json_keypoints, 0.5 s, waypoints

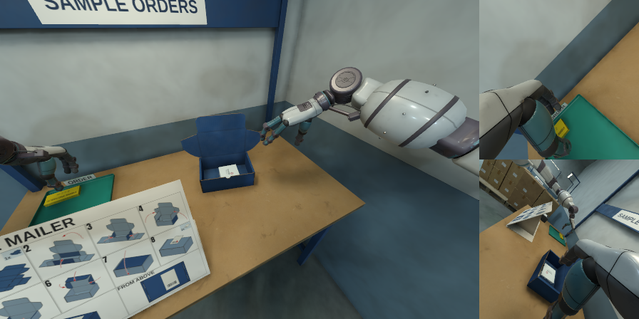R 742 -130 232, 15 26 -96, -25 94 21, 119, tips 21 -14 152, 30 124 155, 6 131 154. L 601 667 138, -5 12 -99, -95 -32 1, 69, tips 21 -13 153, 29 -102 155, 6 -103 154. Base. Head 3 40. Camera 225 4 567, 76 4 -64, 5 -100 0
{"right": {"points": [724.4, -160.3, 346.3, 759.5, -195.1, 216.7, 724.2, -64.0, 246.5], "thumb": [21.4, -14.1, 151.6], "index": [29.6, 124.3, 155.2], "middle": [6.1, 130.5, 154.0]}, "left": {"points": [606.9, 652.6, 256.5, 559.1, 653.1, 137.8, 643.1, 681.7, 137.3], "thumb": [21.3, -13.4, 152.9], "index": [29.4, -102.2, 155.0], "middle": [6.0, -102.9, 154.3]}, "base": [0.0, 0.0, 0.000], "head": [0.051, 0.698]}

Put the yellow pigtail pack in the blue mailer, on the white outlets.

{"right": {"points": [724.5, -160.0, 347.0, 759.4, -195.0, 217.4, 724.4, -63.8, 247.1], "index": [29.8, 129.5, 153.0], "middle": [6.1, 130.7, 153.9]}, "left": {"points": [610.4, 768.0, 235.4, 564.5, 756.0, 116.4, 637.7, 807.4, 116.7], "thumb": [21.4, -13.4, 152.8], "index": [29.4, -102.4, 155.0], "middle": [5.2, -103.2, 154.8]}, "base": [0.1, 0.0, 0.000]}
